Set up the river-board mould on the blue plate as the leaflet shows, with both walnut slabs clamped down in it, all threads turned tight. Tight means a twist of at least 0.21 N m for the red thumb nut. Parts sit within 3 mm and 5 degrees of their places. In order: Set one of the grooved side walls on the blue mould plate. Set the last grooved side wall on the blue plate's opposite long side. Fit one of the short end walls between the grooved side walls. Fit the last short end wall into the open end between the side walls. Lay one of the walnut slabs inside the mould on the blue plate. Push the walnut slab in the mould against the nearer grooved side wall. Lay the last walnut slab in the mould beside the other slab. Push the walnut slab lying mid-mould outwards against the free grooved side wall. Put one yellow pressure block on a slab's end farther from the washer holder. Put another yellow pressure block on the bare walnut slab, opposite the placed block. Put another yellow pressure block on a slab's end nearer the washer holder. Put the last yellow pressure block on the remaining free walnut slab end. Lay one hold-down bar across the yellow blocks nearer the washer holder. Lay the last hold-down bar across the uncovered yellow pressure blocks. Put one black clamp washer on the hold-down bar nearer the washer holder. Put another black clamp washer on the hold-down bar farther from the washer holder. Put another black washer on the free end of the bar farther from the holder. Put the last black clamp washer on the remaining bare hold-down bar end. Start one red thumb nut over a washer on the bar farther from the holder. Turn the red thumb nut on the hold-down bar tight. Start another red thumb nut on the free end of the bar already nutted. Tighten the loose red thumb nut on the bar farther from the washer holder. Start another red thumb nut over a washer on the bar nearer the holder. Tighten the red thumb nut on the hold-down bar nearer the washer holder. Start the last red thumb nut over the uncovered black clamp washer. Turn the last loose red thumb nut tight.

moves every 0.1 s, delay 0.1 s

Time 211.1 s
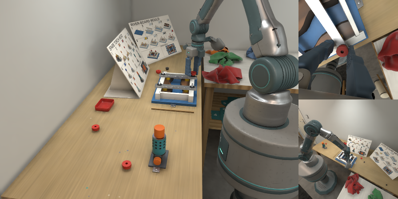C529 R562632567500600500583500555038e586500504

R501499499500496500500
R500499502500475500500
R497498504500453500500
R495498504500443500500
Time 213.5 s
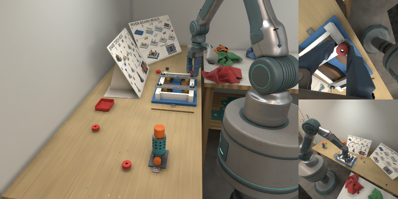C529 R562632561499600500558501418038e586498500

R505499506500441499500
R502499507500442500500
R500498507500446500462
R500498504501466500500
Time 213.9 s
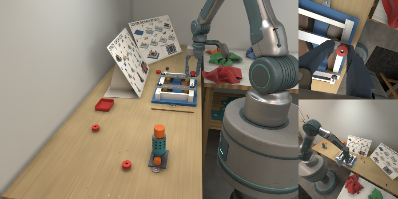C529 R563632564499600500600501493038e587499502

R500498501501488500500
hold
hold
hold
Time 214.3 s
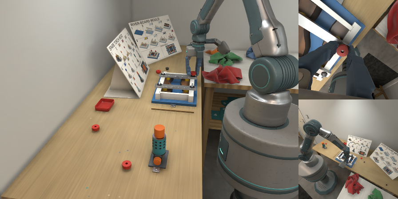C529 R563632565500600500599500514030e587499503

R501498499500505500500
R501499496500525500500
R500499494501547500500
R498499492501557500500
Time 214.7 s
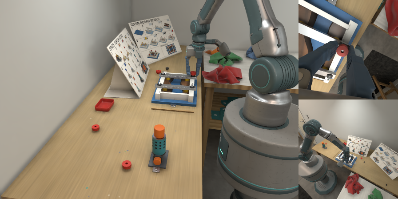C529 R563632564500600500599500488030e587499503

R497499493500559501500
R495499494500559501500
R494499495500559501500
R493499497500559501500
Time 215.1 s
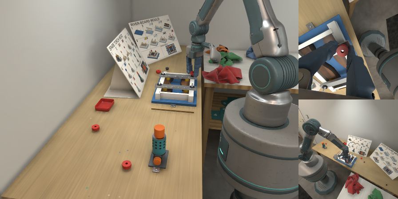C529 R561632561501600500553500415030e586498501

R492499498501559501500
R492499500501559501500
R492499502501559501500
R493499504502559501500
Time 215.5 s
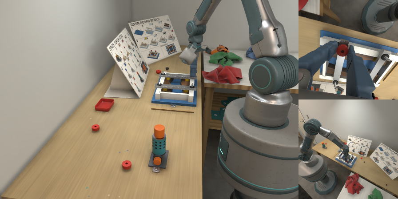C529 R558632560501600499466500406030e584499501

R494499506502559501500
R495499507502558500500
R497499508502558500500
R499499509502559500500
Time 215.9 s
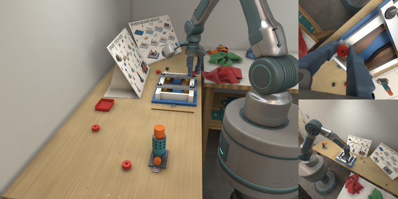C529 R556632562501600499405500468030e583500502

R500499509502559500500
R502499508502559500500
R504499508501559499500
R506499507501559499500
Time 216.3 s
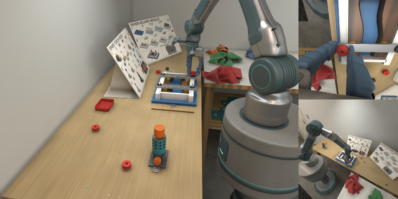C529 R556632566499600499416500554030e583501504

R507499506501558499500
R508499504501558499500
R509499502501559499500
R509499500501559499500
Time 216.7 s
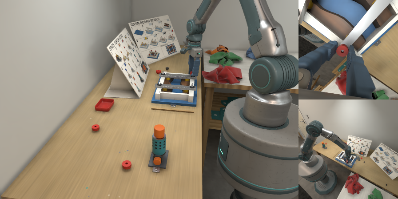C529 R558632568499600499489501599030e585502505

R509499498501559499500
R508499497500559499500
R507499496500555499510
R504499497500534499508
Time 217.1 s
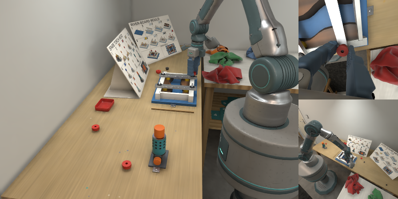C529 R562632567498600500571501571030e586501504

R502498499500512499500
hold
R501499498
hold
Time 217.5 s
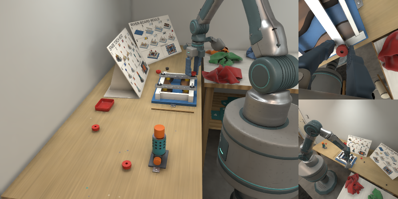C529 R562632567499600500583501555038e587500504

hold
hold
R499499502500475500500
R497499505500450500500
R494499505500441500500
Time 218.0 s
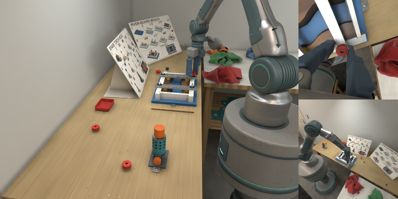C529 R562632567499600500566500575038e586501504

R493498502500441500500
R492498500500441500500
R492498498500441501500
R492499496500442501500
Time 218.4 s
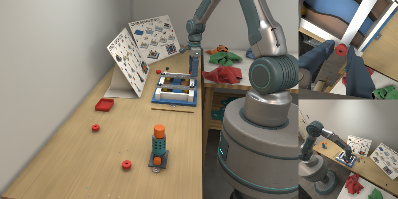C529 R558632569500600499483501598038e585502506

R494499494500442501500
R495498492500441501500
R496498491500441501500
R498498491500441500500
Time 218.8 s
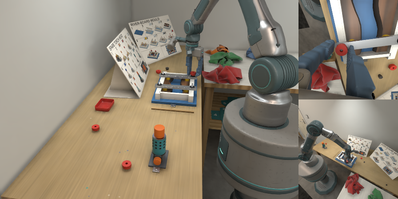C529 R555632566500600500412500548038e583502504

R500499491499442500500
R502499490499442500500
R504499491499441500500
R506498491499441500500
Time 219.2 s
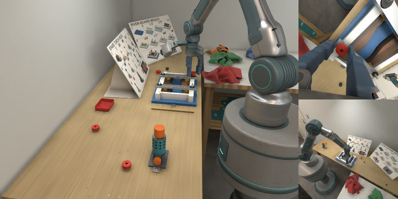C529 R555632563501600500408501462038e583500502

R507498493499441501500
R508498495500442501500
R510499496500442500500
R510499498500441499500
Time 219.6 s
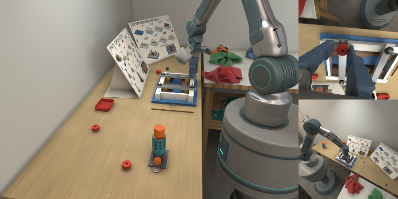C529 R558632560500600501472501404038e584499500

R509499500499441499500
R509499502499441500500
R508499504500441500500
R507499505500442500500
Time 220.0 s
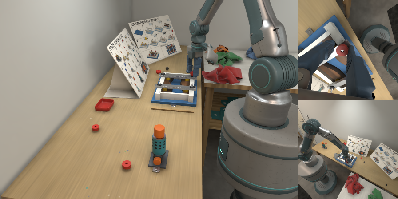C529 R562632561499600500558500419038e586498501

R505499506500442499500
R503499507500441500500
R500498507500445500462
R500498504501466500500
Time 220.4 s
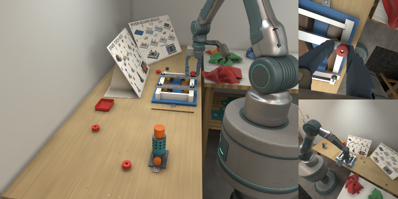C529 R563632564499600500600501494038e587499503

hold
R500498500501499500500
R501498499500504500500
R500498496500525500500
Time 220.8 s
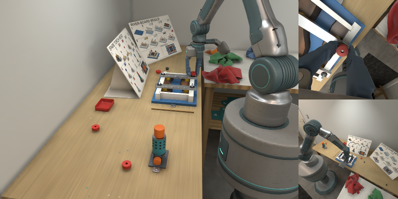C529 R563632565500600500599500513030e587500503

R500498493501548500500
R498498492501558500500
R496498493500559500500
R495498494500559501500
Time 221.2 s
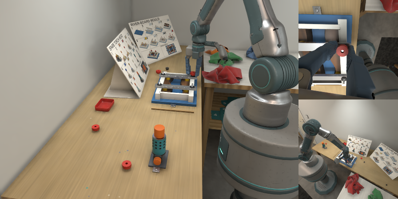C529 R563632562501600501584500446030e587499502

R494498495500559501500
R493498497500559501500
R492498499501559501500
R492498501501559501500
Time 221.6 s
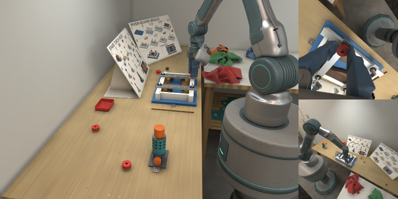C529 R560632560501600500511500401030e585499501

R492498502501559501500
R493498504501559501500
R494498506502559501500
R495498507502559500500
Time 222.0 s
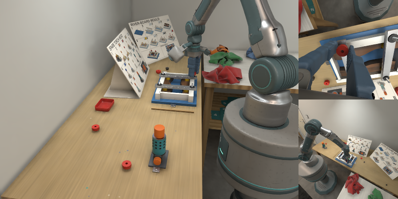C529 R557632561501600499429500430030e584500502

R497498508502559500500
R499498509502559500500
R501498509502559499500
R503498509502559499500
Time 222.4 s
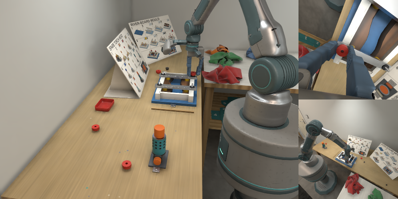C529 R555632564500600498401500512030e583501503

R504498508501559499500
R506498507501559499500
R507498505501559499500
R508498504501559499500
